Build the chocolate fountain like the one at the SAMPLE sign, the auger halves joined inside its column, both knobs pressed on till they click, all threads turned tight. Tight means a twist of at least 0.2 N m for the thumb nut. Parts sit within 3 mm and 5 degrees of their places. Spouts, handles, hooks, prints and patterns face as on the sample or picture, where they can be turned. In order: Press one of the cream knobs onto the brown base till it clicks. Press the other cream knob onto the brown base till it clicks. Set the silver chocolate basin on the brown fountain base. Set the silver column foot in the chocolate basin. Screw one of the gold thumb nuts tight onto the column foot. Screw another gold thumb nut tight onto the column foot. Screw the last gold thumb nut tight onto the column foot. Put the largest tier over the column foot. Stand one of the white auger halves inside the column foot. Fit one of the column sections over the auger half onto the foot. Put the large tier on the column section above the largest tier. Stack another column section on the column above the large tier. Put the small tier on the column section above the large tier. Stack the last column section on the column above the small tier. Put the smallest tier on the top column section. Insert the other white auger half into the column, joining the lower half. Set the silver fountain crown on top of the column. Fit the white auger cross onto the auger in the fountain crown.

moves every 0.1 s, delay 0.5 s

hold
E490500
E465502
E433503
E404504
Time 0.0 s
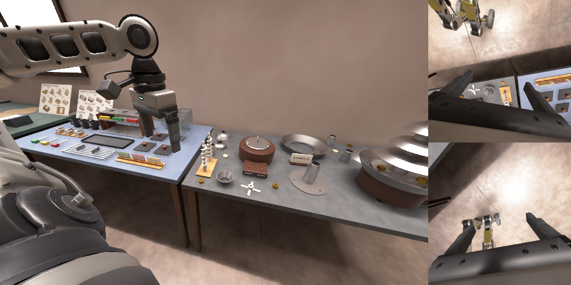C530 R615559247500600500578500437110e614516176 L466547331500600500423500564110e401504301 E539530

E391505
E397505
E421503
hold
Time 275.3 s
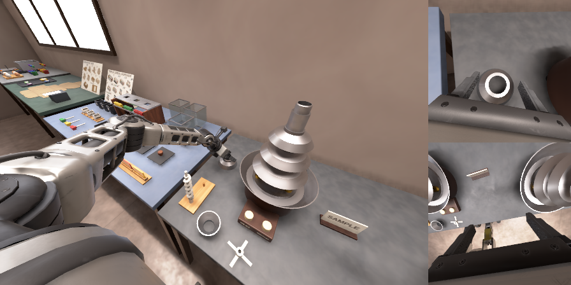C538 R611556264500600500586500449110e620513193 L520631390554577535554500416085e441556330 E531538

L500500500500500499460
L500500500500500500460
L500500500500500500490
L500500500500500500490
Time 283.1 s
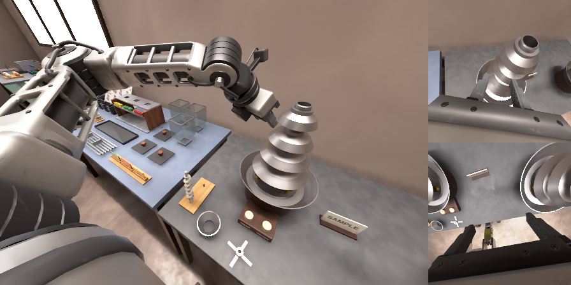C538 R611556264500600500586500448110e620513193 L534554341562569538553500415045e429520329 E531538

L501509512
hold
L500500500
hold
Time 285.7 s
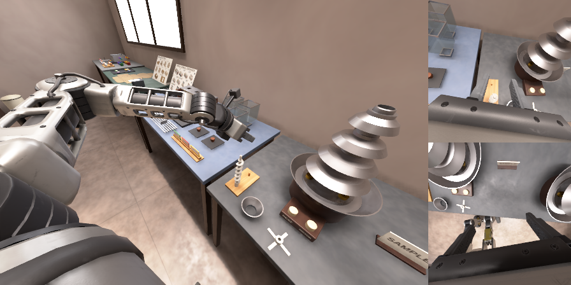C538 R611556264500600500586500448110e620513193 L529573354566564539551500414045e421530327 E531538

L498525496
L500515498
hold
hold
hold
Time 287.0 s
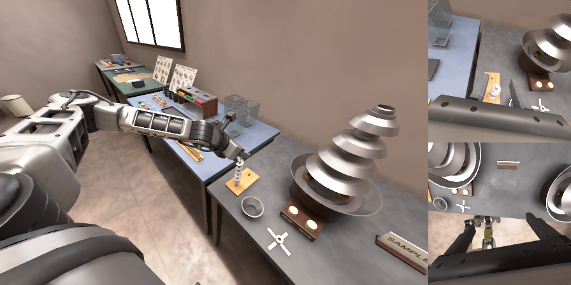C538 R611556264500600500586500448110e620513193 L527592352566564539551500414045e421539327 E531538

hold
L500499499500500500460
L500500500500500500460
L500500500500500500464
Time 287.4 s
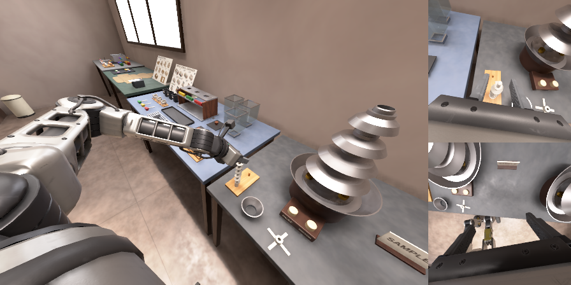C538 R611556264500600500586500449110e620513193 L527597352566564539551500414045e422541327 E531538

hold
hold
hold
L500490500
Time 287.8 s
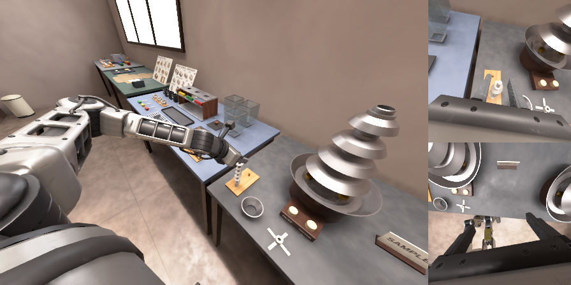C538 R611556264500600500586500448110e620513193 L527597352566564539551500414008e422541327 E531538

L500480500
L500476500
L500479500
L500488500
L500496501
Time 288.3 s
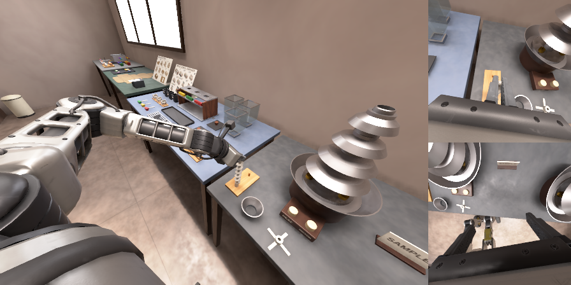C538 R611556264500600500586500448110e620513193 L527595352566564539551500414007e422540327 E531538

hold
L500500500
B501500499
B510500494
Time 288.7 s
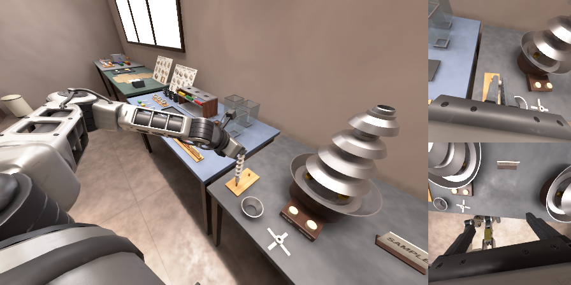C538 R611556264500600500586500448110e620513193 L527587352566564539551500414007e421537327 E531538

B524500486
L501501502500500500500 B538499478
L502502502 B546499474
R501501500 B545499475
B536499480
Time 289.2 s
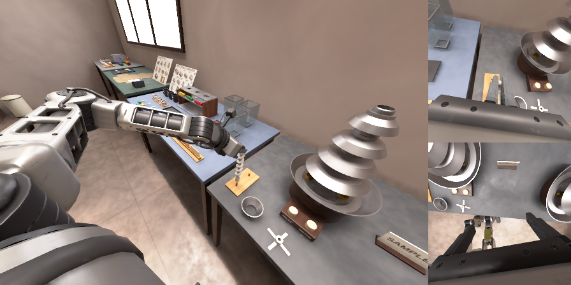C538 R611556264500600500586500448110e621513193 L527587352566564539551500414007e422537328 E531538

R499499499 B520500488
hold
hold
hold
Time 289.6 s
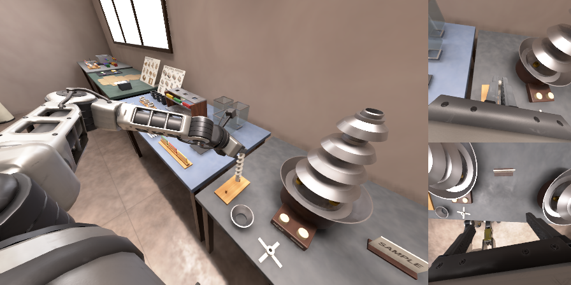C538 R611556264500600500586500448110e621513193 L527587352566564539551500414007e423537329 E531538

hold
hold
hold
L505487496
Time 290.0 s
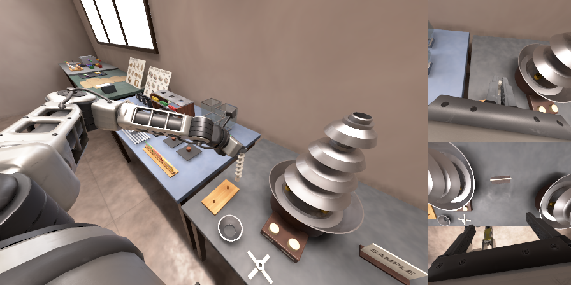C538 R611556264500600500586500448110e620513193 L528587352566564539551500414007e421537327 E531538

L511474493
L516463490500499500500
L519456489
L520453489500499500500e521477507
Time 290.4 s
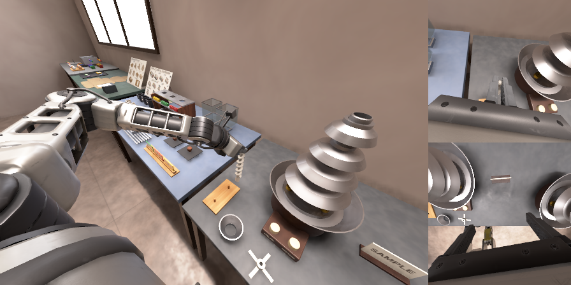C538 R611556264500600500586500449110e620513193 L527587352566564539551500414007e421537327 E531538

L520453490500499500500e521475506
L521453491500499500500e522476505
L521453491500499500500e525475503
L521453491500499500500
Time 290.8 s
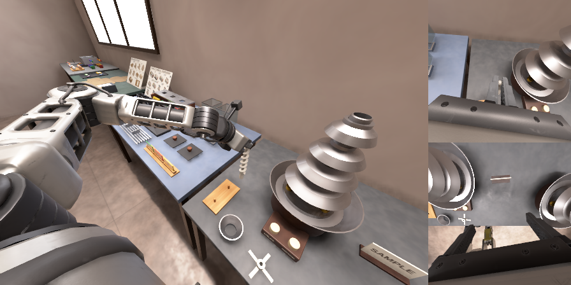C538 R611556264500600500586500448110e620513193 L533574348566564540552500414007e426532329 E531538

L521453492
L522453492500499499500
L522453492
L523453492501499500500e528472492
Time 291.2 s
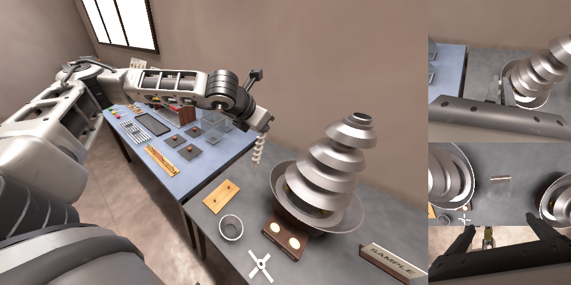C538 R611556264500600500586500448110e620513193 L542554344565564541553500415007e436520331 E531538

L523454492501499500500
L523454491500499500500
L524454491500499500500
L525455491
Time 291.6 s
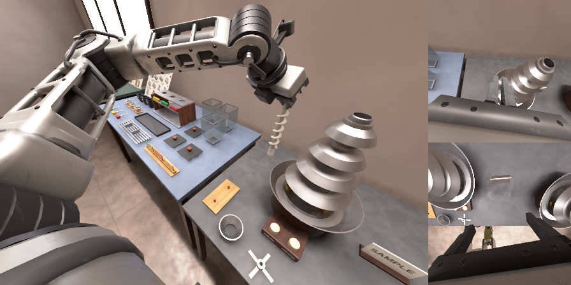C538 R611556264500600500586500448110e620513193 L551532340565564541554499416007e448510331 E531538

L526456490500499499500
L527457489500498499500
L529459488
L533467485501498500500
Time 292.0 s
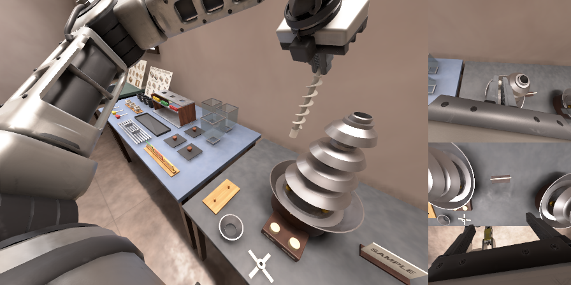C538 R611556264500600500586500448110e620513193 L562512337563565542556500417007e462498325 E531538

L534478484
L524498489501498499500
L512515495
L503514500
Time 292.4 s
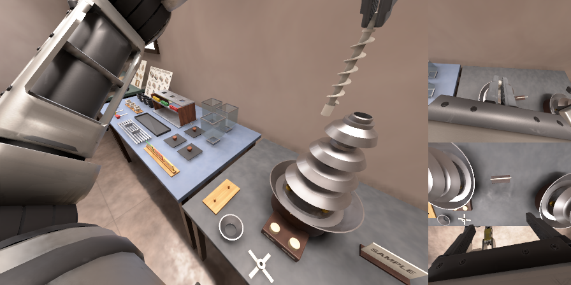C538 R611556264500600500586500448110e620513193 L574492332563565543557500418007e478489315 E531538

L500505501
hold
hold
L500512500499499500500
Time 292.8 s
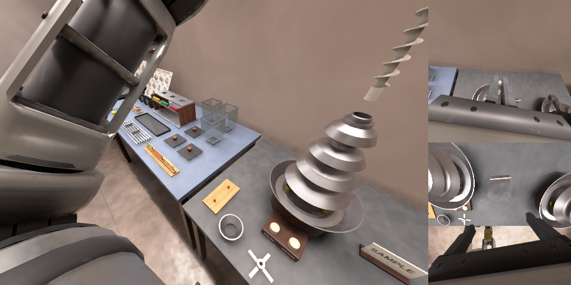C538 R611556264500600500586500449110e620513193 L586487326562564546559501419007e488487307 E531538

L500524500
L500531501
L499534501
L499535500
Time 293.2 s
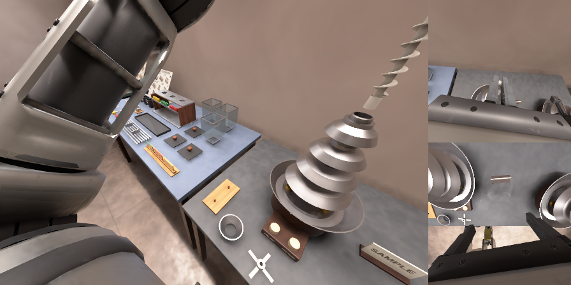C538 R611556264500600500586500449110e620513193 L586489326562564546559500419007e488487308 E531538

L500535500500500501500
L500534500
L500534499
L500530500e497508507
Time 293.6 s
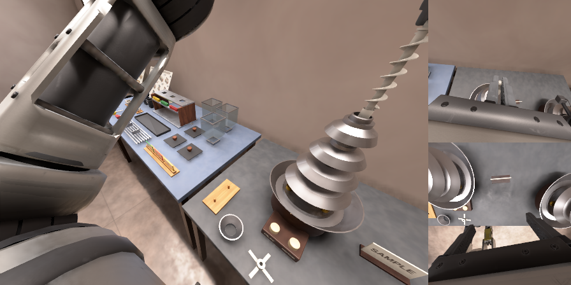C538 R611556264500600500586500448110e620513193 L586500326562564546560500420007e486492313 E531538

L500525500
L500517499
L500512500
L499510500
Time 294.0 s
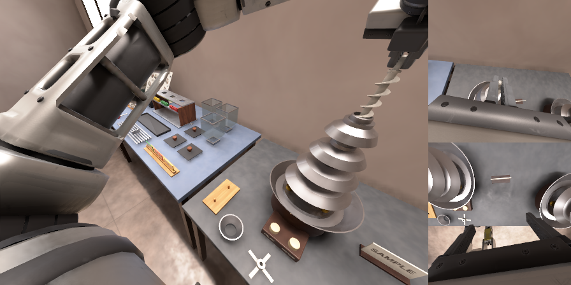C538 R611556264500600500586500448110e620513193 L586516326561564546560500420007e484497318 E531538

L499510500
L500508500
hold
hold
